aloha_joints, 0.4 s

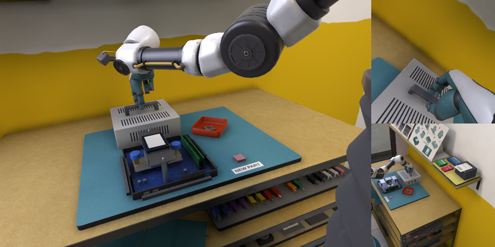R joints 41 21 46 -10 -60 46, 587 -519 106, 0 0 -100, 59 -81 0, 11, tips 15 33 124, 23 58 125, 6 59 125, -10 40 60, -21 39 54. Torso joints 455. Base. Camera 233 118 356, 28 -86 -42, -96 -27 -7
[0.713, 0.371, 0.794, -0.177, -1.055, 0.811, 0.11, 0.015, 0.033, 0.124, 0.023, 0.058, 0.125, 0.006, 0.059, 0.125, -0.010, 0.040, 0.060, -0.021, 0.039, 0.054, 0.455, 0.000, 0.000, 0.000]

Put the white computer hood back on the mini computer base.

[0.703, 0.379, 0.861, -0.163, -1.111, 0.797, 0.00, 0.017, 0.053, 0.116, 0.022, 0.048, 0.121, 0.005, 0.050, 0.121, -0.010, 0.041, 0.057, -0.021, 0.040, 0.052, 0.455, 0.000, 0.000, 0.000]
